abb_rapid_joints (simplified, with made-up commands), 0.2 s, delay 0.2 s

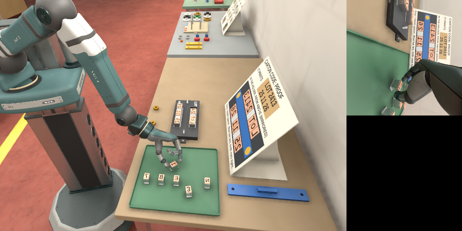R joints -60 55 108 -37 -57, 381 521 40, 66 14 -73, -21 98 0, 19, tips 15 23 124, 16 70 125, 6 44 74. Torso joints 765. Base. Camera 885 461 671, -77 11 -63, 18 98 -5
MoveAbsJ [-60.2,55.2,107.6,-36.9,-57.0], v10, fine, tool0;
g_MoveTo 19.2;
Set_thumb [15.3,22.7,124.2];
Set_index [15.7,70.3,124.8];
Set_middle [6.1,43.6,74.1];
Set_torso [764.8];
Set_base [0.0,0.0,0.0];

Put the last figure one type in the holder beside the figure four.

MoveAbsJ [-60.1,56.3,107.0,-37.5,-57.0], v30, fine, tool0;
g_MoveTo 18.0;
Set_thumb [15.4,25.2,124.2];
Set_index [15.6,68.9,124.8];
Set_middle [6.0,43.7,73.5];
Set_base [-0.1,0.0,0.0];
